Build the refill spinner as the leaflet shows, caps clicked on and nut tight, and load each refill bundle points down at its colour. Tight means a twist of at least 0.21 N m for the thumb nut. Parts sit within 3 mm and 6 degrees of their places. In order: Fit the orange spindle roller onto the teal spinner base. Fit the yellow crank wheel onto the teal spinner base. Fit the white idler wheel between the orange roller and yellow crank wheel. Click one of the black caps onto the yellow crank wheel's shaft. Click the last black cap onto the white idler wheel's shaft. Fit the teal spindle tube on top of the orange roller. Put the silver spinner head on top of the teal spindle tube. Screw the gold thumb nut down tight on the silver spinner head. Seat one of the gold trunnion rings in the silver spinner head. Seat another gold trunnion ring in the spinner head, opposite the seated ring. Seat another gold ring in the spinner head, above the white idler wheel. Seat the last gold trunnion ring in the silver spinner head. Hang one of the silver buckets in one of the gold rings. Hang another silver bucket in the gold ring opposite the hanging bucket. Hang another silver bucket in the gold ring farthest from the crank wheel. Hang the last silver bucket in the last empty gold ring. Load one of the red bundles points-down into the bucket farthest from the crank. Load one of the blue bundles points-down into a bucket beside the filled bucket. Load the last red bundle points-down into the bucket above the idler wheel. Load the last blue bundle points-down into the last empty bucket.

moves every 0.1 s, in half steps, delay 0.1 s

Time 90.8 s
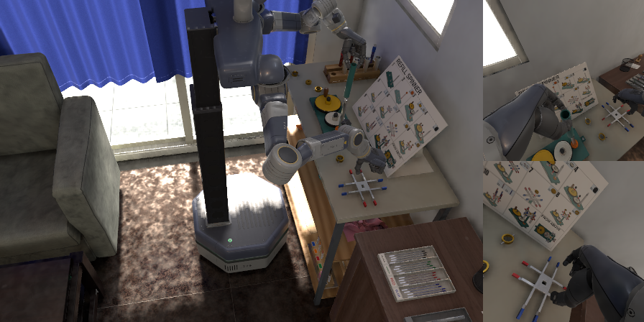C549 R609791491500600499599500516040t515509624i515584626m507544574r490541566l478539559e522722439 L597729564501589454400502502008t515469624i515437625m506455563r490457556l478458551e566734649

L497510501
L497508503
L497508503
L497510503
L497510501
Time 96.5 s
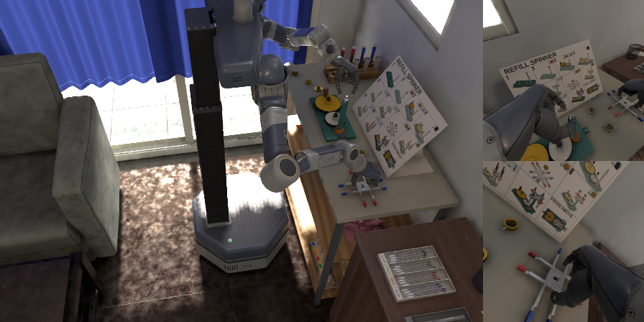C549 R609809491500600500599500516040t515509624i515584626m507544574r490541566l478539559e522735442 L596759568502589454400503502025t515480624i515425626m506457566r490458559l478459553e549758656

L452512592515496500500m500499505r500500504l500500503e437512551
L451516593516496501500r500500502l500500502e432510548
L451516593518496502500r500500502e428504546
L452512592520494502500
L452502592520494502500r500501501l500500501
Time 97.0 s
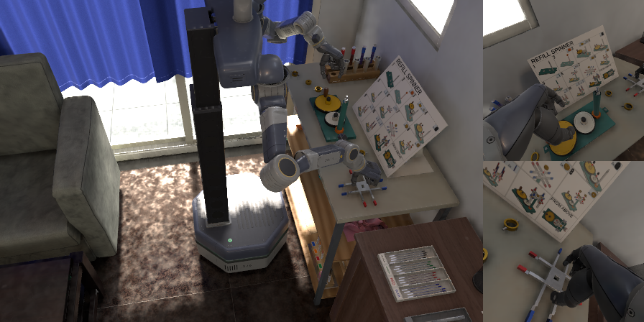C549 R609809491500600499599500516040t515509624i515584626m507544574r490541566l478539559e521735442 L584761593503594467400503499029t515483624i515423626m506457574r490459564l478460558e532759670

L451496593520494502500r500501501
L449492593520496504500r500501501e423488536
L449494593518498504500e411490528
L449504593516502503500l501501501e389506511
L448516590516504503500e373522489
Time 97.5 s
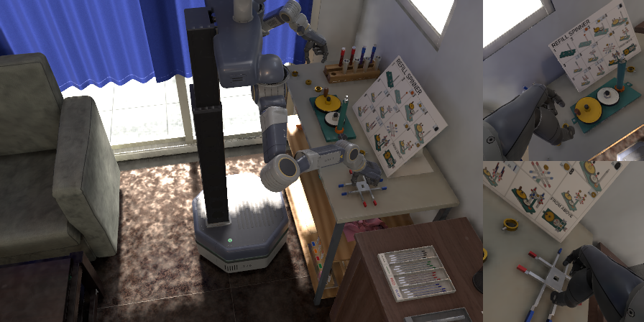C549 R609809491500600499599500516040t515509624i515584626m507544574r490541566l478539559e522735442 L571761619502599484400501494029t515483624i515423626m506456574r490460566l478460559e510758679

L450534585514506502500e366536459
L457544576512508502500e375542437
L473540552508506501500e415532443
L486530529506504500500
L491526520e481532454
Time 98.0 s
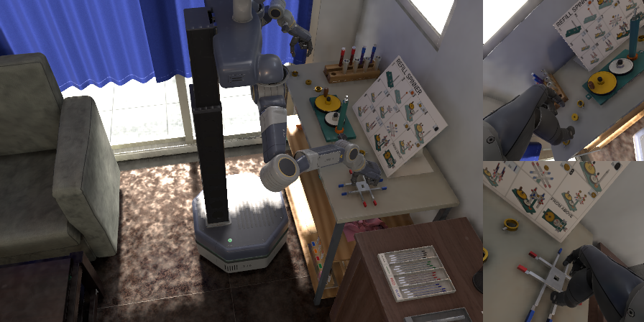C549 R608809491500600499599500516040t515509624i515584626m507544574r490541566l478539559e522735442 L559769640501600495400501500029t515483624i515423626m506456574r490460566l479461560e477767667

L492524518504502499500e518572411
L492524518504502499500e552594376
L493528517e567582362
L491534516504502501500e569558363
Re503494499 L492528512e551532399
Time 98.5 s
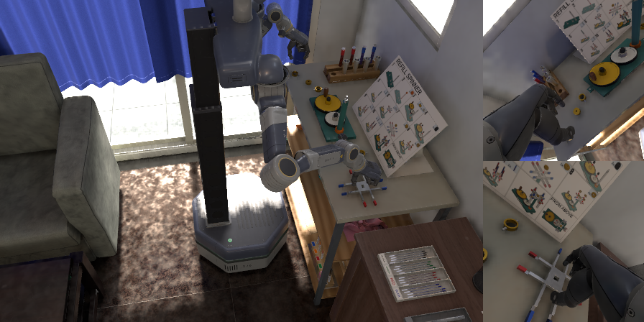C549 R609809491500600499599500516040t515509624i515584626m507544574r490541566l478539559e522735442 L558777646501600498400501502029t515483624i515423626m506456574r490460566l479461560e484785641

R497498501 L494514504e522510457
Le504500493
hold
hold
hold
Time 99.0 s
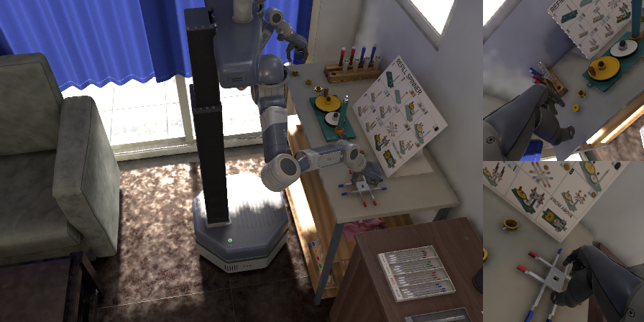C549 R609809491500600499599500516040t515509624i515584626m507544574r490541566l478539559e522734442 L557781647500600500400500503029t515483624i515423626m506456574r490460566l479461560e491789627

hold
L497500501
R499506502t500504500i500496500
R500520500502502501500
R500524500t500504500
R500520500t500504500i500495500
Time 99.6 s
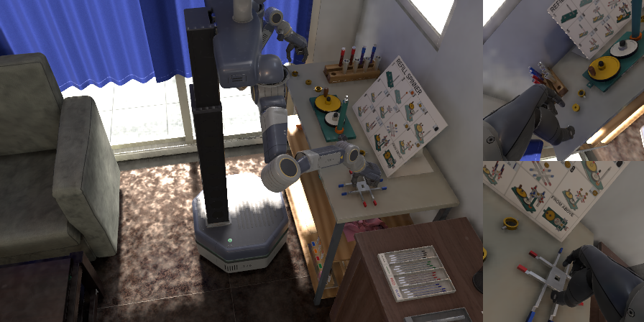C549 R609811491500600500599500515036t515512624i515581626m507544574r490541566l478539559e522736442 L557781647500600500400500503029t515483624i515423626m506456574r490460566l479461560e491789627

R499514502i500495500
Rt500504500i500494500
Rt500504500i500494500
Rt500504500i500494500
Rt500499500
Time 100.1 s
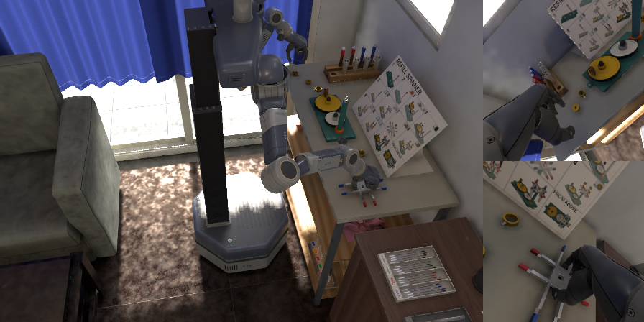C549 R609814491500600500599500515028t515516625i515575626m507544574r490541566l478539559e522738443 L557781647500600500400500503029t515483624i515423626m506456574r490460566l479461560e491789627

Rt500507499i501491498m500500499r500500499
Rt501515497i502484496m500500497r500500497l500500497
Rt502522495i503480494l501500497
Ri503481495m500500497r500500497
R497488501t502522496i503480495m500500497r500500497l501501498
R497470501t501521496m500500497l501501498
